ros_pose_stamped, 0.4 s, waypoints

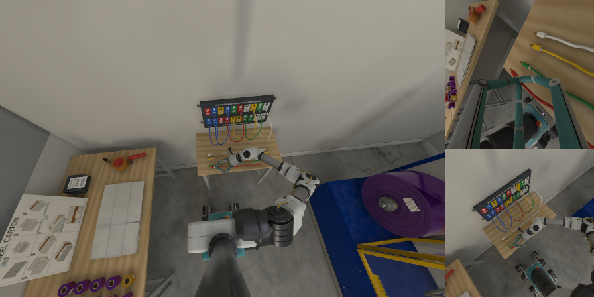R 432 -1 56, 0 73 -68, 0 -68 -73, 1, tips 0 -8 199, 8 1 197, -5 1 196. Base. Camera 45 -14 1137, 44 -4 -90, -9 -100 0
pose: {position: {x: 0.4315, y: -0.0013, z: 0.0561}, orientation: {x: -0.917, y: 0.000, z: 0.001, w: 0.399}}
gripper: {position: 0.0010}
thumb: {thumb_x: 0.0000, thumb_y: -0.0078, thumb_z: 0.1986}
index: {index_x: 0.0076, index_y: 0.0011, index_z: 0.1972}
middle: {middle_x: -0.0052, middle_y: 0.0007, middle_z: 0.1958}
base: {forward: 0.0000, left: 0.0000, turn_left: 0.000}

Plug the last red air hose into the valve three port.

pose: {position: {x: 0.4341, y: -0.0094, z: 0.0774}, orientation: {x: -0.897, y: 0.132, z: -0.060, w: 0.417}}
gripper: {position: 0.0105}
thumb: {thumb_x: 0.0000, thumb_y: -0.0086, thumb_z: 0.1995}
index: {index_x: -0.0121, index_y: -0.0065, index_z: 0.1875}
middle: {middle_x: 0.0114, middle_y: -0.0056, middle_z: 0.1878}
base: {forward: 0.0001, left: 0.0001, turn_left: 0.000}
